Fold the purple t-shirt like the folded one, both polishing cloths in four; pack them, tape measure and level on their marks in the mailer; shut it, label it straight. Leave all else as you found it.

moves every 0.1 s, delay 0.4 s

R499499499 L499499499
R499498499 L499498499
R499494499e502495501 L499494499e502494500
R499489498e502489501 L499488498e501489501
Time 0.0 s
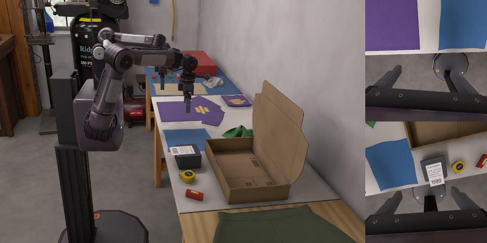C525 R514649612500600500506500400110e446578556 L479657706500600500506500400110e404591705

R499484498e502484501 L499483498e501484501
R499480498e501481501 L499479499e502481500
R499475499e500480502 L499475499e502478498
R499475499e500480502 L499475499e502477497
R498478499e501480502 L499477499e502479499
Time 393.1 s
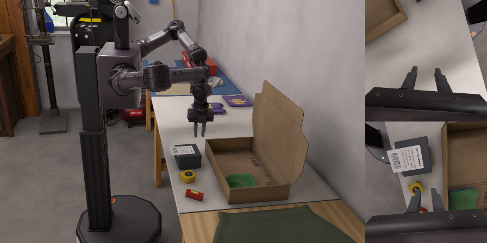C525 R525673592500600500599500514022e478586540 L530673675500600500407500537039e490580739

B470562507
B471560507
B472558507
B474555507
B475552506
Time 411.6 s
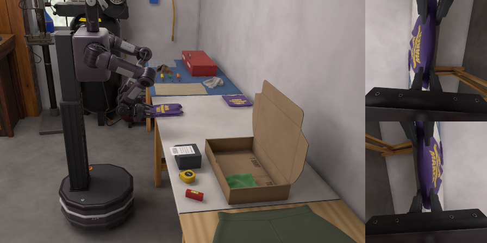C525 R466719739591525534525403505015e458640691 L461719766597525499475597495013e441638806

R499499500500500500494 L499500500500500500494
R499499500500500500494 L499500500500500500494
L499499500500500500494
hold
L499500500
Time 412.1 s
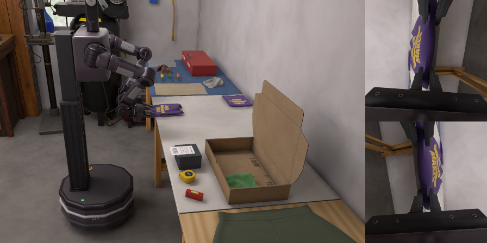C525 R466719739591525534525403505008e458640691 L461720766597525499475597495013e441638806

hold
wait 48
R500497500500500502500 L499498500500500502500
R500494500499500504500 L500494500499500505500
R502489500498500505500 L502489500499500506500
R503484501499500506500 L503485501499500505500
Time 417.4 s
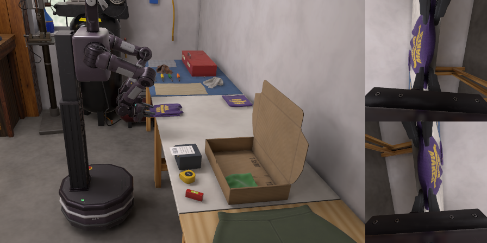C525 R466719739591525534525403505008e458640691 L461719766597525499475597495008e441638806

R504482501499500505500 L504482501499500505500
R504481501499500505500 L504481501499500505500
R505480501499500506500 L506480501498500505500
R507479502499500506500 L507479502498500506500
R509478502498501506500 L508478502499500506500
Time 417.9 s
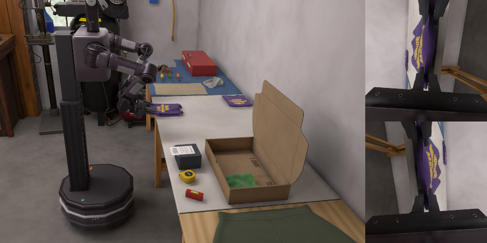C525 R467713739588534534534406507008e461631687 L463713766594535499465594494008e443630812

R510477503498501506500 L510476502499500506500
R511475503499500506500 L512475502499500507500
R512474503499500507500 L512475503498499507500
R512474503498500507500e490432522 L512475503498500506500
R512474503498500506500 L513474503499500506500
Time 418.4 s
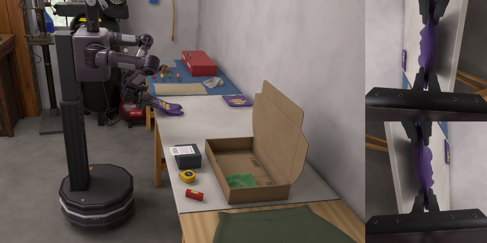C525 R472701740583545532545411508008e464616681 L468701767589545498455589492008e442616821

R513475503498500506500 L513474503499500506500e491468510
R514476503499500506500e485458483 L514475502499500506500e489464506
R515476503499500506500e492477464 L516475502499500505500e487468508
R515476503499500506500e496491456 L517476502499500505500e485475511
R516475504499500505500e497500456 L517476503499500506500e484480511
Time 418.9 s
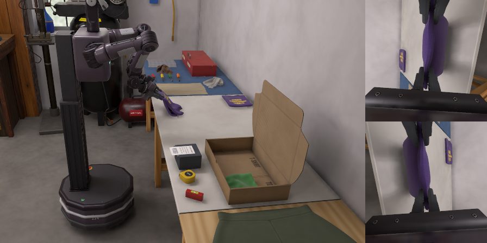C525 R480688741577556531556418511008e458583687 L475688769583556497444582490008e437600831

R517475504499500505500e497506460 L516475504499500506500e485484510
R516475503499500506500e497505468 L515475503499500505500e485486509
R514475503499500505500e494498479 L514475503499500505500e488488507
R513473503499500504500 L512473503499500504500e489488505
R512470503499500504500 L512470503499499504500
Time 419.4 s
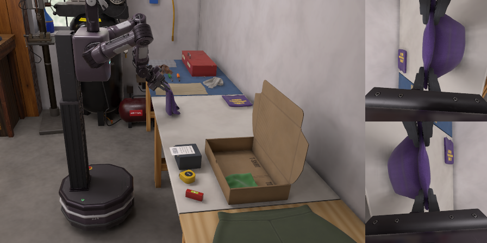C525 R490674743570565530564424512008e454578666 L485675770576565496435575489008e429586836

R511467503499500503500 L512468503499500503500
R511467502499501503500 L511467502499500503500
R510469503500501503500 L510469502499500503500
R509473502500500503500 L509472502499500503500e493489498
R506479501499500503500 L506479502500500503500
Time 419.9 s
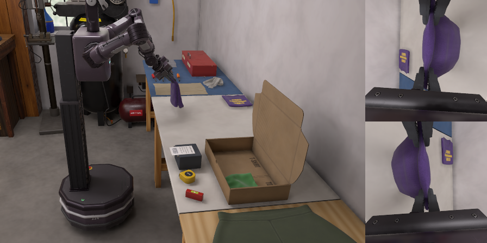C525 R497659744564571529571431513008e449573658 L493659771571571495429570487008e422579840

R503486500499500503500e496494502 L503487500500500503500
R500493500 L501494500
R499497500500500501500 L499497500
R499499500
hold
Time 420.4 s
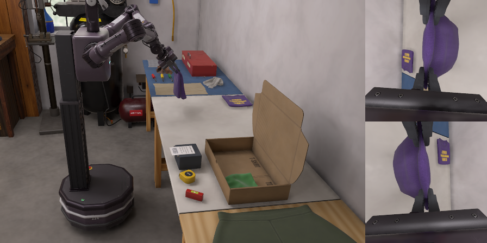C525 R502646745560575528575435513008e446569657 L497646772566575494425565487008e419574839

hold
hold
hold
hold
hold
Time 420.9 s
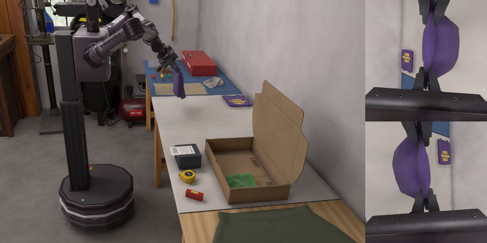C525 R502645745559575528575436513008e445569657 L498646772566575494425565487008e419574839

L499499499
hold
hold
hold
hold
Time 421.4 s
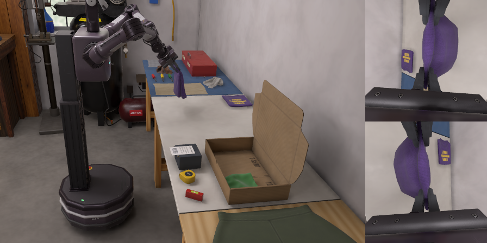C525 R502645745559575528575436513008e445569657 L498646772566575494425565487008e419574839

hold
hold
hold
hold
hold
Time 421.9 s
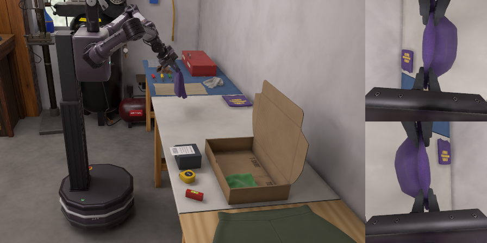C525 R502645745559575528575436513008e445569657 L498646772566575494425565487008e419574839

hold
hold
hold
hold
hold
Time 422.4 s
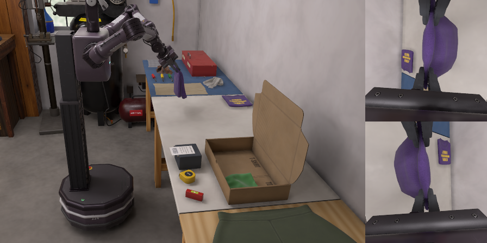C525 R502645745559575528575436513008e445569657 L498646772566575494425565487008e419574839

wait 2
B503495500
B509486500
L500500498500500501500 B516476501
B522468501
B528460501
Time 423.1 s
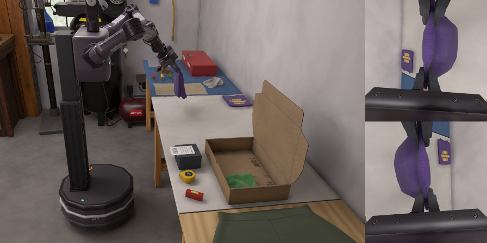C525 R502645745559575528575436513008e446569656 L498646772566575494425565487008e419574839

B532454501
B534450501
L498498500 B535448501
B535448502
B533451502
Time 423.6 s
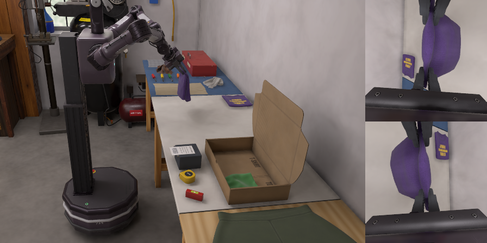C525 R516646731559576528575436514008e462569640 L511646757565576494424564486008e435574822

B530455501
B527460501
B522468501
B516477501
B509486500
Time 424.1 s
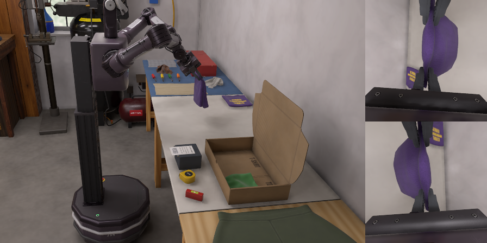C525 R537646709559575529575436514008e481569620 L532646735565576494425564486008e452574802

B503494500
B500495500
B501488501
B502479501
B503470500
